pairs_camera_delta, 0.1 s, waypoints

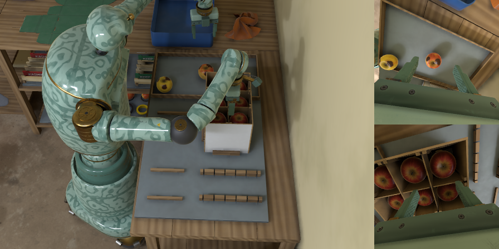R 161 -80 1615, 2 62 79, -4 79 -62, 80. L 73 -387 1883, 2 62 78, 99 -10 6, 76. Base. Camera 1454, -2 -62 -79

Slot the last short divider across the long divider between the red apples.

R: position x=-15 y=+8 z=-40 rotation rx=-0.1 ry=-0.2 rz=-0.3 grip=-1 | L: position x=-1 y=+0 z=+0 rotation rx=+0.1 ry=-0.3 rz=-0.3 | base forward=+0 left=+0 turn_left=+0.0
